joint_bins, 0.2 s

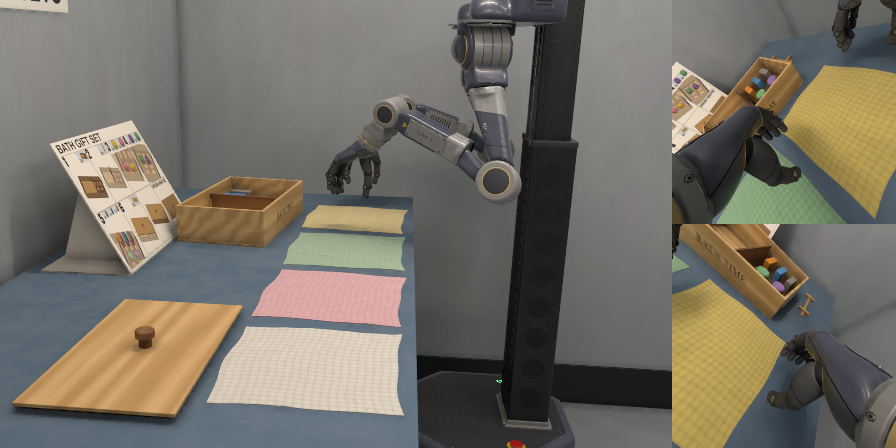R joints 0 -14 -12 124 -5 -73 7, 370 -134 85, 0 4 -100, 100 7 0, 60, tips 15 9 124, 21 84 126, 4 84 125, -13 84 122, -27 87 109. L joints 102 18 -117 123 23 -76 -4, 376 123 106, -1 -3 -100, -88 47 -1, 60, tips 15 -9 125, 21 -84 125, 4 -84 125, -12 -85 122, -28 -87 110. Torso joints 636. Base. Camera 247 1848 475, 9 -96 -26, -99 -10 2

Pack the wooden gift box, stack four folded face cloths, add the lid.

125 122 116 118 106 141 160 158 128 128 128 128 128 128 128 128 128 128 128 128 128 128 128 123 136 108 124 99 141 176 160 128 128 128 128 128 128 128 128 128 128 128 128 128 128 128 128 128 128 128
